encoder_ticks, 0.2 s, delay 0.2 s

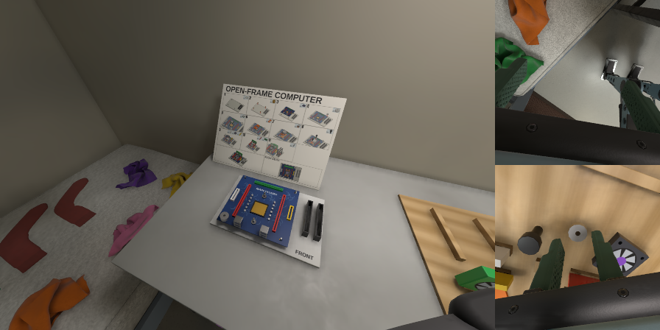R joints 114 120 -87 96 94 -86 -113, 208 -706 58, 0 0 -100, 100 -1 0, 33. L joints 126 94 -85 124 -85 98 -150, 358 460 102, -1 0 -100, 0 -100 0, 110. Torso joints 334. Base. Camera 220 -14 443, 74 -13 -66, -17 -99 0
3345,3408,1059,3140,3113,1071,760,33,3479,3122,1079,3458,1080,3158,339,110,334,0,0,2048

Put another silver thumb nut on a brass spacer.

3343,3407,1042,3140,3112,1089,806,33,3479,3122,1079,3458,1080,3158,339,110,334,0,0,2048
